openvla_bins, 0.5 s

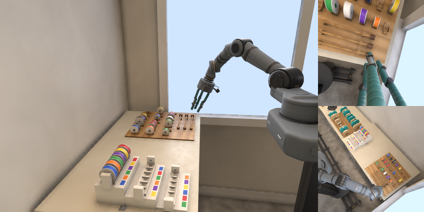R 242 15 1447, -33 87 36, -71 -49 51, 34. Base. Camera 556, -3 -95 -32

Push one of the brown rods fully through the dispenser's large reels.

121 151 140 128 129 130 68 128 128 128
